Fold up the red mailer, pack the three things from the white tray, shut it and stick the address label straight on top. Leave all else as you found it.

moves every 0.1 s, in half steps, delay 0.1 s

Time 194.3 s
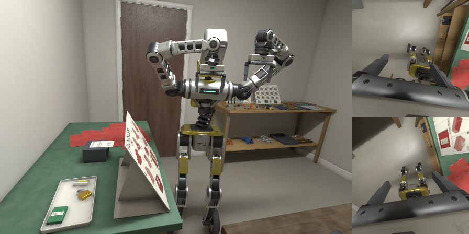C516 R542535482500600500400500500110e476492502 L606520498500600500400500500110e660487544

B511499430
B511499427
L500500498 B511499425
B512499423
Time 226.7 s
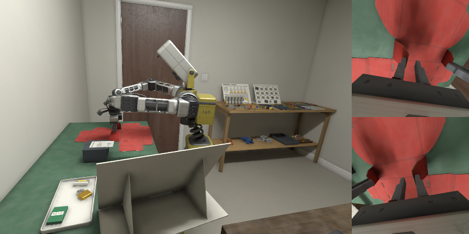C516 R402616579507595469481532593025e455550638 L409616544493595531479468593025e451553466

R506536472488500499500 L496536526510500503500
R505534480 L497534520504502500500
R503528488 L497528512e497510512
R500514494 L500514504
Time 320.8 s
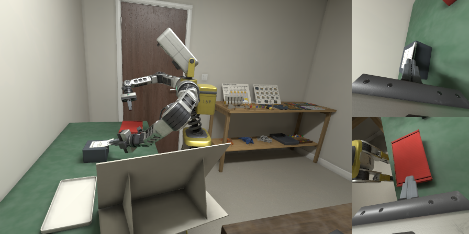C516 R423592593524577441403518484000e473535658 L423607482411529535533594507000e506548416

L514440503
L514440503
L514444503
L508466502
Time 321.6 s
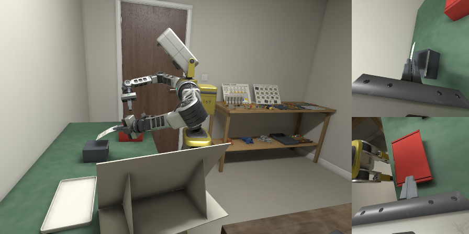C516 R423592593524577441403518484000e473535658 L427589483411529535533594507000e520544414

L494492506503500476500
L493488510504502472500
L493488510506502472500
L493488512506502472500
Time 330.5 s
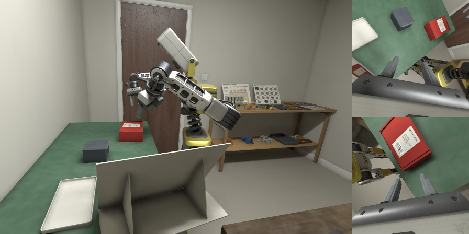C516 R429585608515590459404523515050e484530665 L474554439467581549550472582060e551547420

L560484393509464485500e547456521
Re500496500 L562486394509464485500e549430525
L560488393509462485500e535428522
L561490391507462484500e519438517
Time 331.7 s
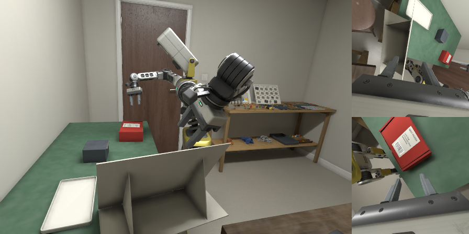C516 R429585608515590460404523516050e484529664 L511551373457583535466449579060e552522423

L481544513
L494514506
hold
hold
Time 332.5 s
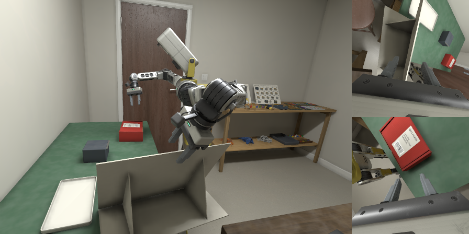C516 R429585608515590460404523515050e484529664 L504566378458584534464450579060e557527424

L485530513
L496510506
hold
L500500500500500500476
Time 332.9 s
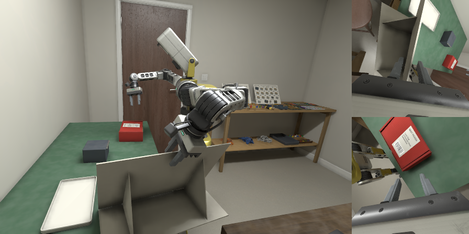C516 R429585608515590460404523515050e484529664 L501571380458584534464450579036e559529425

hold
hold
hold
L502500500500500500488
hold
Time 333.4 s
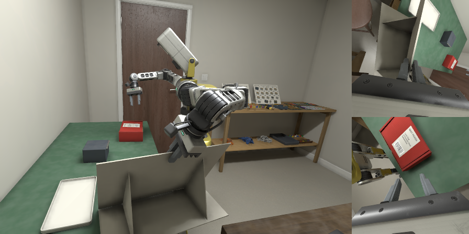C516 R429585608515590460404523515050e484529664 L501571380458584534464450579012e559530425

L500498502500502500500
L495488514500512500500
L490480527500528500500
L483484543500542500500
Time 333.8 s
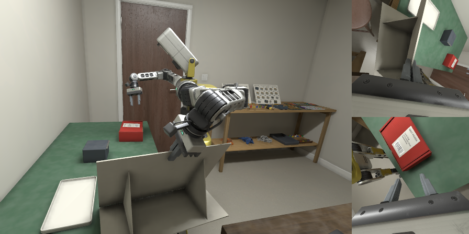C516 R429585608515590460404523515050e484529664 L501570381459584536467450580003e559529425

L477492557502552500500
L470496560502556500500
L468496558502554502500
L467498554502552502500e471494488
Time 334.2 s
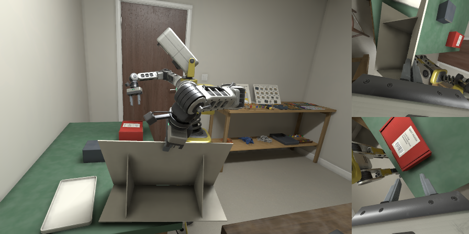C516 R429585608515590460404523516050e484529664 L496568393476585548499451587003e554529422

L463498552502550500500e463484488
L457498552502546500500e457486485
L455498549502544500500e457490487
L455498547502544500500e453492487
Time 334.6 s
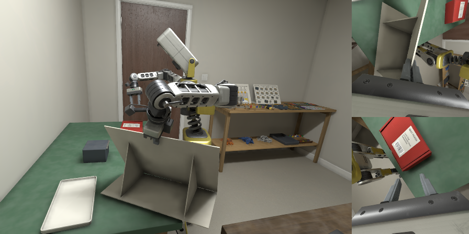C516 R429585608515590460404523516050e484529664 L488568404496584554533450580003e547527419

L455498547502544500500e449498487
L453498547502542502500e447504487
L453500543502540502500e443516487
L462500536502532500500e454520491
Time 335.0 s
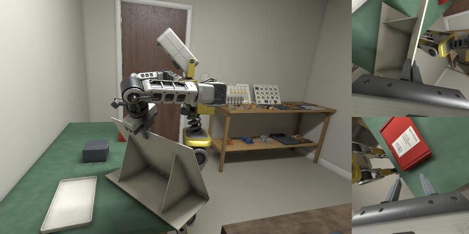C516 R429585608515590460404523516050e484529664 L478568415515584552558450564003e535527416

L472498528502524500500e462516494
L477496523502520500500e470504498
L479498521500520500500e470492500
L477500523500520500500e468492500
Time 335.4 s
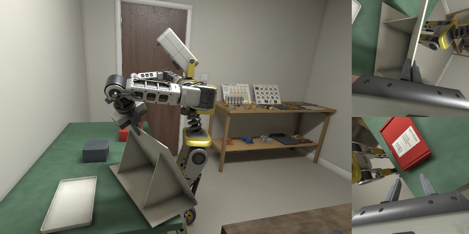C516 R429585608515590460404523515050e484529664 L471568421525584548571450550003e526529415

L477498523502518500500e470486502
L479498523502520500500
L476496525500522500500
L470496534500528500500e451432521
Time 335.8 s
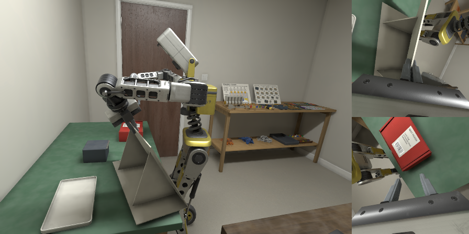C516 R429585608515590460404523516050e484529664 L466568426532584543578450538003e519526415

L463500544500536500500
L474504533500526498500
L491510512500510498500
L500510500
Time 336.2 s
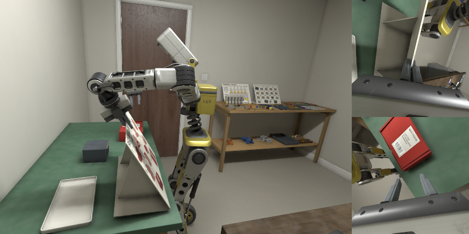C516 R429585608515590460404523516050e484529664 L459569434541584535584450520003e508514420

L502512498500500500537
hold
L500504500
hold
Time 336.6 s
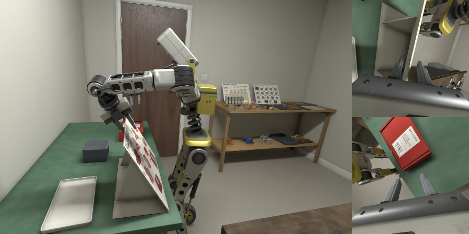C516 R429585608515590460404523515050e484529664 L459571434541584535585450519040e508515420

hold
hold
L487472489500500500505
L475444478500500500511
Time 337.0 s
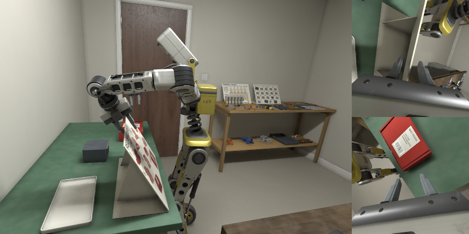C516 R429585608515590460404523515050e484529664 L459571434542584535584450519042e508515420

L471434478
L479436487498500504510
L501444512495500514500
L524452535495500522510
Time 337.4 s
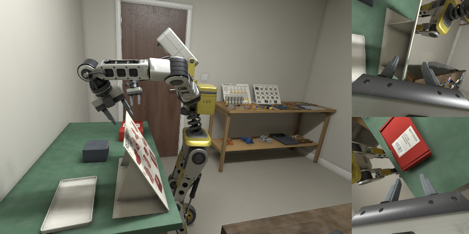C516 R429585608515590460404523516050e484529664 L454556430539586534586453520061e503509424

L535460546495500524500e577496489
L537464552495500524509e575498492
L537464554495500524500e570506494
L535468550497500524500e564500500
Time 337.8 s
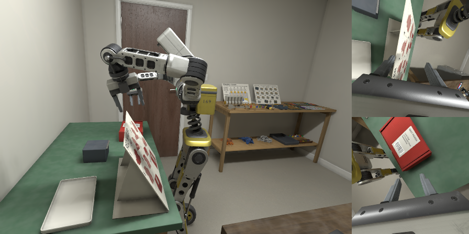C516 R429585608515590459404523515050e484529664 L461547441522593529593471522080e518508421

L522480529499500514500e540494504
L508494508
hold
L500500500
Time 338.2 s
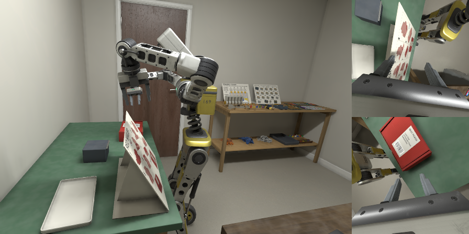C516 R429585608515590460404523515050e484529664 L465544446514595528595479522080e527508422

L502498500500500500500
hold
hold
hold
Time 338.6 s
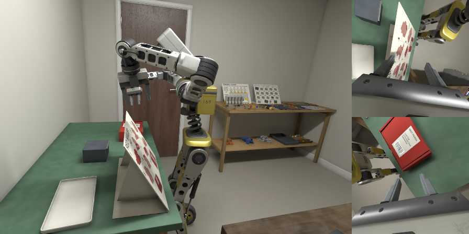C516 R429585608515590460404523515050e484529664 L465544446514595528595479522080e527508422

hold
hold
hold
hold
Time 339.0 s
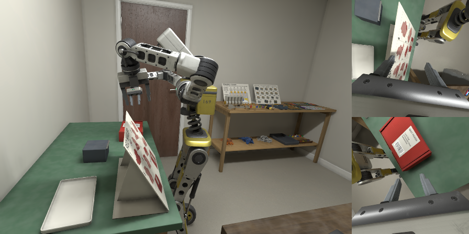C516 R429585608515590460404523515050e484529664 L465544446514595528595479522080e527508422

hold
hold
hold
hold
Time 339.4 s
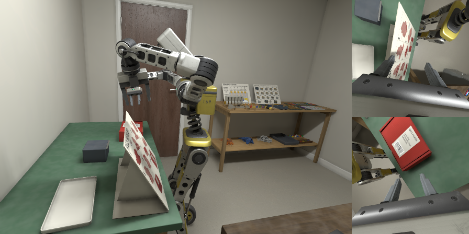C516 R429585608515590460404523515050e484529664 L465544446514595528595479522080e527508422

done
